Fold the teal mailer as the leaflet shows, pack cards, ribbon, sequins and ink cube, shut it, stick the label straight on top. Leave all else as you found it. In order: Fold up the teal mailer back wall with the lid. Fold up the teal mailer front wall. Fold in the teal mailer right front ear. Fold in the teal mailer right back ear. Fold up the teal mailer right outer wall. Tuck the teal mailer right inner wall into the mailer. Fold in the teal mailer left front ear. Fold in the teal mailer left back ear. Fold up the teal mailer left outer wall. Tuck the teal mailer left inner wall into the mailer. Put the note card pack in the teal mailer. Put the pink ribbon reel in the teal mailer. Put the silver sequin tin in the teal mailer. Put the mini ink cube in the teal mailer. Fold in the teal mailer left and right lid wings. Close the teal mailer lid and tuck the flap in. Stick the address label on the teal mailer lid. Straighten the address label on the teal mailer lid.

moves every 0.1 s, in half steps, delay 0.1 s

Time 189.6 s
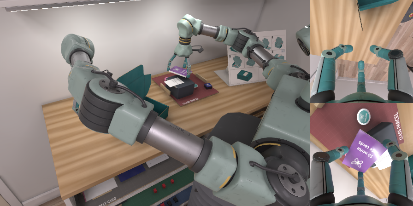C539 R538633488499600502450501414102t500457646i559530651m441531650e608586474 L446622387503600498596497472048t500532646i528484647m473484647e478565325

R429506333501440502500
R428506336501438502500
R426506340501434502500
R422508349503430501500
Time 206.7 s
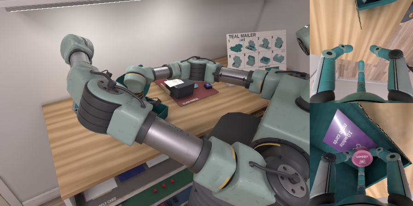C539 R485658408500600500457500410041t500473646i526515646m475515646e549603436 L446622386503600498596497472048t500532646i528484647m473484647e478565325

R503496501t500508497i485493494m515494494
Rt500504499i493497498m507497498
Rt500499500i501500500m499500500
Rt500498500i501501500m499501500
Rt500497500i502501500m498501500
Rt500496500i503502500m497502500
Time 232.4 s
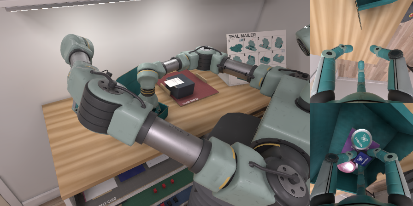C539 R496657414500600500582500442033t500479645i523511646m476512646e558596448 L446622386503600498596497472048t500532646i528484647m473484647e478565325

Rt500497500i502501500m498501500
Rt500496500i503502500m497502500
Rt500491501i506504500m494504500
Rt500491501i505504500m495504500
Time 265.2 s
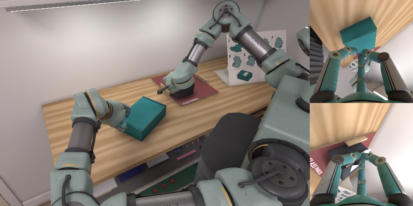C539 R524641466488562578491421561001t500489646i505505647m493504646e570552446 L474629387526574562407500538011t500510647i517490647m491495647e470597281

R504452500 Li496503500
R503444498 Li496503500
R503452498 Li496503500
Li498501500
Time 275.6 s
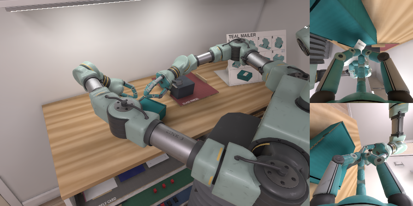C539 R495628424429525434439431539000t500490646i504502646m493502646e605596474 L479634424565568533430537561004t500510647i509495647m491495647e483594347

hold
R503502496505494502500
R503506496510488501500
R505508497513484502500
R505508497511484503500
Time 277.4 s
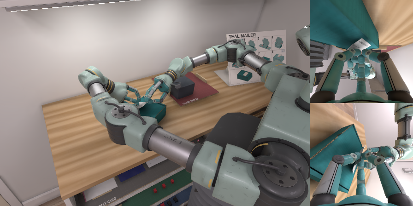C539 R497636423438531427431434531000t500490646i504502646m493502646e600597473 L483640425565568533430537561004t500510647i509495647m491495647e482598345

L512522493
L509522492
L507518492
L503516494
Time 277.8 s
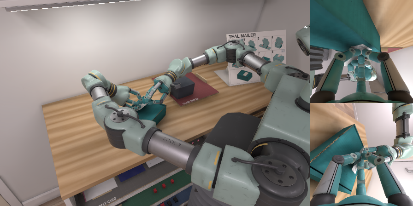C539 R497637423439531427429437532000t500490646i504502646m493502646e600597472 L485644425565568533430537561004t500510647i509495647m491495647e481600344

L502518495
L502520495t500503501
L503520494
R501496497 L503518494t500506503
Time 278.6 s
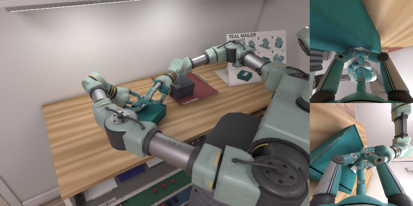C539 R497637423439531427429437532000t500490646i504502646m493502646e599597472 L485645425566567534430537562001t500506644i507494646m491494647e482602344

Rt500503498i494497497m506498497 Li505503501
Rt500501500i500500501m501500500 Lt500511506
Rt500499500i501501500m499501500 Lt500512506
Rt500497500i502501500m498501500 Lt500513506i506503502
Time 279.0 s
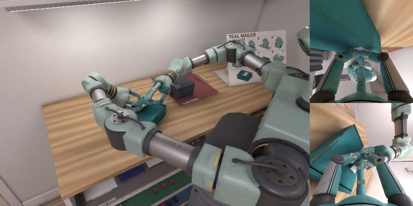C539 R497637423439531427429437532000t500489646i505502647m492502646e599597472 L485645425566567534430537561001t500506645i507494646m491494647e481602343

Rt500496500i503502499m497502500
Rt500491500i510506500m492505500 Lt500514506i506503502
Rt500486500i513508500m490507500 Lt500515507
Rt500486500m491506500 Li507503502
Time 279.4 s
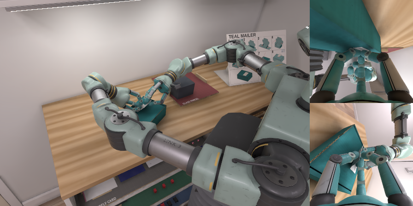C539 R497637423439531427429437532010t500484646i509505646m489505646e599597472 L485645425566567534430537561001t500507645i507495646m491494647e481602343

Rt500490500m495504500 Lt500516507
Rt500494500 Lt500517506
Rt500497500i501501500 Li507503502
Rt500499500 Lt500518507
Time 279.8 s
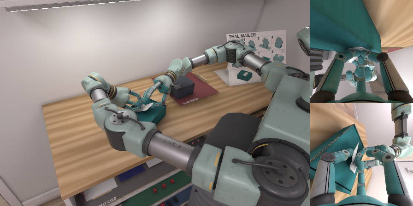C539 R496637423439531427429437532034t500470646i519511647m481511646e599597472 L485645425566567534430537562002t500507646i507495646m491495647e481602343

Rt500501500 Lt500518507i508503502
Rt500502500 Lt500519507
Rt500502501
Rt500502501m500501500 Lt500520506i508502502
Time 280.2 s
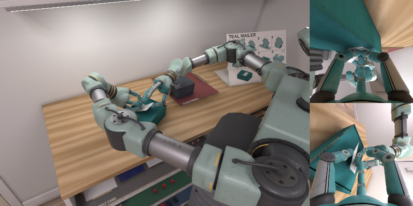C539 R496637423439531427429437532034t500470646i520511647m480511646e599597472 L485645425566567534430537562002t500508646i508496646m491495647e481602343

R506498499t500502501
R515496498
R524494498t500501500 Lt500519507i509501503
R535490496
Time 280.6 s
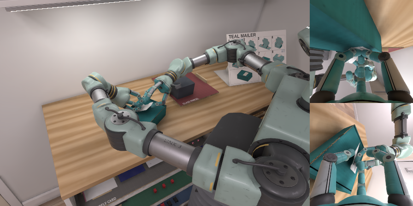C539 R497637423439531427429437532032t500474647i520511647m480512646e600597472 L485645425566567534431537562003t500509645i508497646m491495647e481602343

R544486496 Li509500503
R550482495
R551476506 Lt500519508i509502503
R554468527t500499499 Li510504503
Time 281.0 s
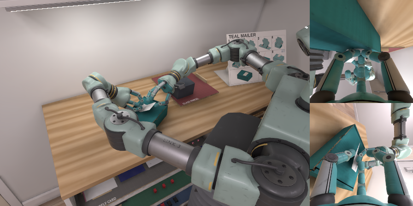C539 R501637423439531428430437532031t500475647i520511647m480512646e605597474 L486645425567567533431538562003t500508645i508493647m491495647e481602343

R550466559t500501499 Li507503502
R541462585t500503500
R534456600 Li507503501
R527450609 Lt500517506
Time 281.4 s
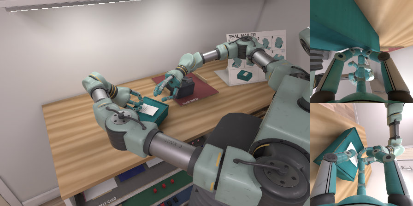C539 R510632430439531427429437532031t500475646i520511647m480512646e613593475 L486644425566567534431537562005t500510646i509495647m491495647e482602344

R518448600 Lt500517506
R513456584 Lt500516506i506503501
R507468558
R503482530
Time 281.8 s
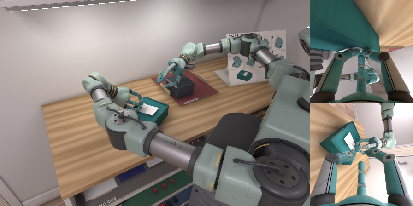C539 R514624446439531427429437532030t500477647i520511647m480512646e617590475 L486644425566567534431537562005t500510646i510494647m491495647e482602344

Li506504502
hold
Lt500515506
Li505504501
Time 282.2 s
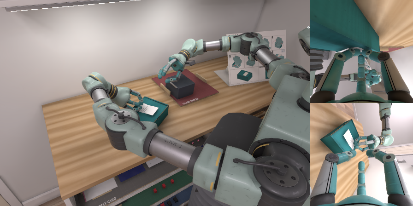C539 R514622450439531427429437532030t500477647i520511647m480512646e617589475 L486644425566567534431537562005t500510646i509494647m491495647e482602344

hold
hold
R497500499 Lt500514506
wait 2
Li505505501
hold
Lt500514505
Li505505501
L497520495
L497508495
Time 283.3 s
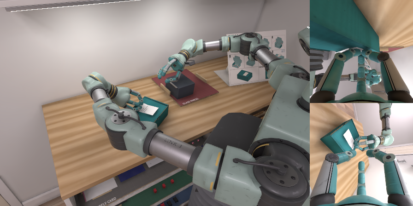C539 R514622451439531427429437532030t500477647i520511647m480512646e616590475 L486644425566567534431537562004t500509646i509495647m491495647e482602344

L499494494496498505500
R498498497 L500486496491496508500
L503480496485490513500
L510482497473484522500t500507503
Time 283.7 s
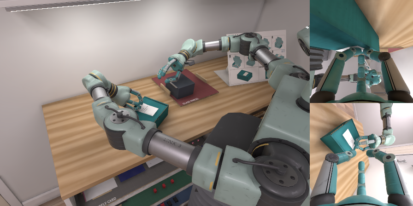C539 R514623451439531427429437532030t500477647i520511647m480512646e616590475 L485643425564569533429537560009t500515648i512499647m491495647e481600343

L516488496463476532500i498497500
L520492495455470539500t500499500i496496499
L520496495454464544500t500497499i496496499
L520498495455462546500t500496498
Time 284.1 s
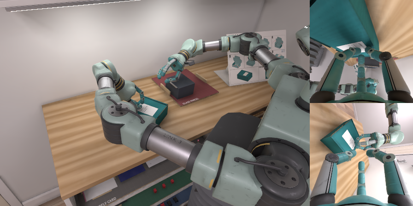C539 R514623451439531427429437532030t500477647i520511647m480512646e617589475 L487642425548584525417535543011t500518650i510496647m491495647e480594342

L520498498458460547500t500494498
L520500498461458549500t500494498
L520498498466460549500t500495498
L517498497470464544500
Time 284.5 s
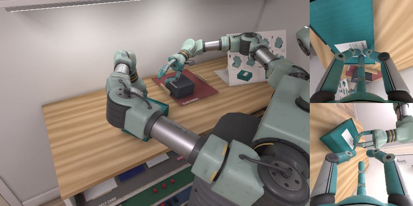C539 R514623451439531427429437532030t500477647i520511647m480512646e617589475 L489643424521597511403519517006t500512648i509495647m491495647e484584346

L514502497477472536500
L510516497486480524500
L505528497
L502526495
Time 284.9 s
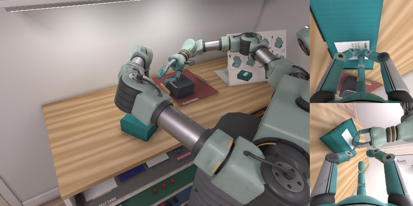C539 R514623451439531427429437532030t500477647i520511647m480512646e617589475 L490644424501600501400501501005t500510647i509495647m491495647e489578353

L502516495
L502504495
L503490494
L515488487
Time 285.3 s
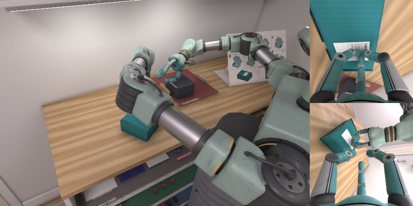C539 R514622450439531427429437532030t500477647i520511647m480512646e616589475 L490645424499600501400499500003t500509646i509495646m492495646e490578353

L528490480t500501500m499500500
L528504480
L520520486
L509522492
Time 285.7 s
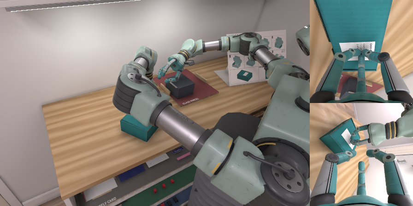C539 R514623450439531427429437532030t500477647i520511647m480512646e617589475 L494645422500600500400500500004t500510646i509495647m491495646e489577352

L504514495
L503502496t500500501m500499501
L504488495i499500500m501500500
L516486488t500497499i495503498m505502498
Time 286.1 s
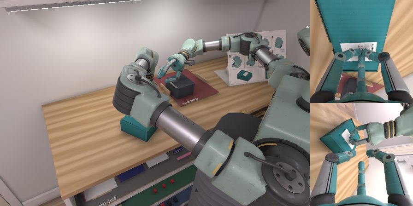C539 R514622450439531427429437532030t500477647i520511647m480512646e616589475 L494645422499600501400499500004t500510646i509495646m491496646e488577351

L530490481t500493497i490505495m510505495
L528504480t500501500i501499500m499499500
L519520485
L507522492m498499501
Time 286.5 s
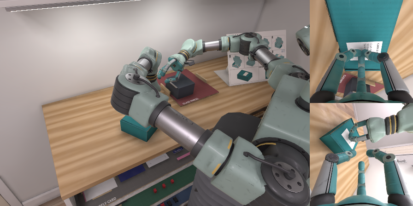C539 R514623451439531427429437532030t500477647i520511647m480512646e617589475 L498645420500600500400500500002t500509646i507496646m493496646e488576350

L503514496
L503500496t500501501i501500501
L504486495
L518484487i501499501m499499501
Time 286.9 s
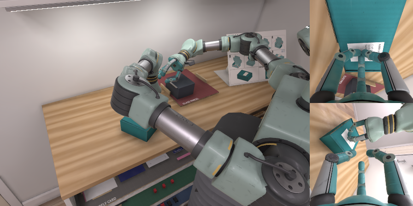C539 R514623450439531427429437532030t500477647i520511647m480512646e617589475 L498645419499600501400499500003t500509646i508495646m492496646e487577350

L530488481t500501501
L529504479
L519522485
L509524492
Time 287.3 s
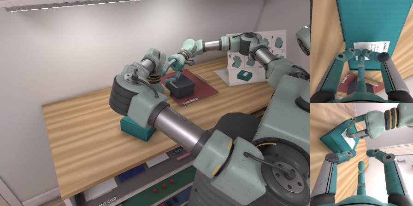C539 R514623451439531427429437532030t500477647i520511647m480512646e617589475 L501644418500600500400500500005t500510647i509495647m491495647e487575349

L503514496
L503500496
L503488496
L503484496
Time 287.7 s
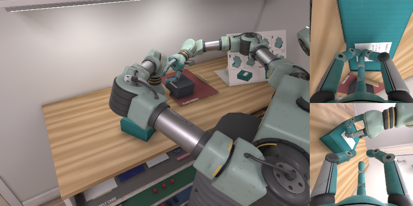C539 R514623450439531427429437532030t500477647i520511647m480512646e617589475 L502645417499600501400499500004t500510647i509495647m491495647e486576349

hold
hold
hold
hold
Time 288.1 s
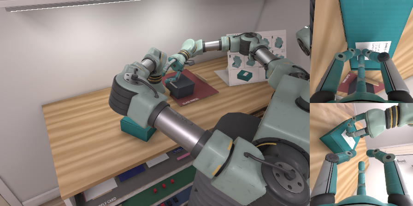C539 R514623451439531427429437532030t500477647i520511647m480512646e617589475 L502644417500600500400500500005t500511647i509495647m491495647e487575348

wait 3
L499498498
L497498499
hold
hold
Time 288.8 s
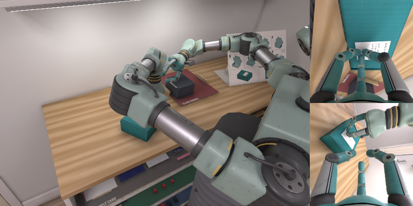C539 R514623451439531427429437532030t500477647i520511647m480512646e617589475 L502644417500600500400500500005t500511647i509495647m491495647e487575348

hold
L494470501t500502500i502499500m498499500
L485442497502500499500t500510500i509495500m491495500
L470422467505500497500t500517500i515492500m485491500
L458420425510500494500i513493500
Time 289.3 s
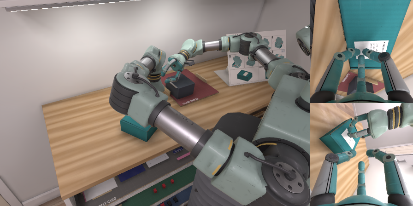C539 R514623451439531427429437532030t500477647i520511647m480512646e617589475 L501641418500600500400500500011t500514647i511493647m489493647e487573348

L450430379515500489500
L444442352519500489500
L444452336520500486500
L447456332521500488500
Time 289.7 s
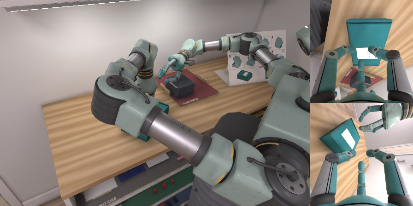C539 R514623451439531427429437532030t500477647i520511647m480512646e617589475 L494630404504600507400504500039t500528647i524487647m476486647e479568330

L451460339518500487500
L456464353517500490500
L465470380513500490500
L471476408510500494500
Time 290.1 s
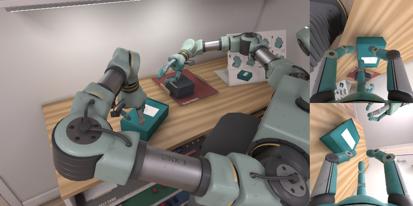C539 R514623450439531427429437532030t500477647i520511647m480512646e617589475 L486624382509598517400509501040t500528647i524486647m476486647e472569298

L483486445
L493492472
hold
hold
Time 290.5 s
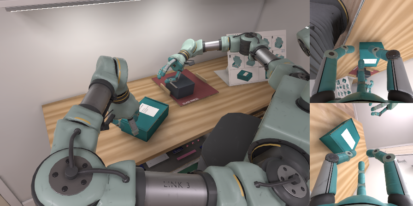C539 R514622450439531427429437532030t500477647i520511647m480512646e617589475 L482621368513597523401513501040t500528647i524486647m476486647e472571284

hold
hold
hold
hold
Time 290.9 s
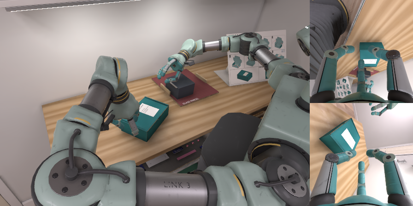C539 R514623450439531427429437532030t500477647i520511647m480512646e617589475 L482620367513597523401513501040t500528647i524486647m476486647e472571284

hold
hold
hold
hold
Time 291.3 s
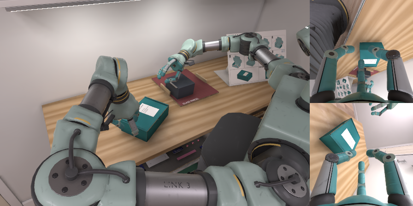C539 R514623450439531427429437532030t500477647i520511647m480512646e617589475 L482620367513597522401513501040t500528647i524486647m476486647e472571284

done
